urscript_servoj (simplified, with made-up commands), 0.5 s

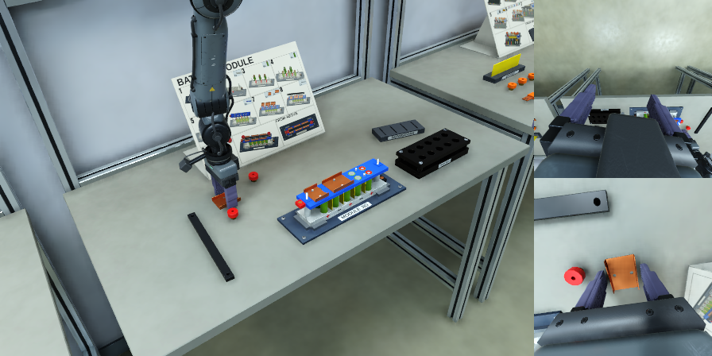R joints -35 72 -74 74 20 0 -17, -128 -582 14, 0 0 -100, -98 -21 0, 60. L joints 115 -8 -125 114 -46 8 -152, 318 -39 328, 0 0 -100, 0 -100 0, 94. Torso joints 690. Base. Camera 794 -750 747, -77 24 -59, 35 93 -8
right: servoj([-0.6046, 1.2530, -1.2987, 1.2928, 0.3421, -0.0009, -0.2996])
right: rq_move(93)
left: servoj([2.0038, -0.1419, -2.1868, 1.9894, -0.7958, 0.1475, -2.6598])
left: rq_move(0)
set_torso([0.690])
set_base([0.000, 0.000, 0.0000])

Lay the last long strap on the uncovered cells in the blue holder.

right: servoj([-0.6134, 1.2716, -1.3002, 1.3193, 0.3506, -0.0104, -0.2985])
right: rq_move(157)
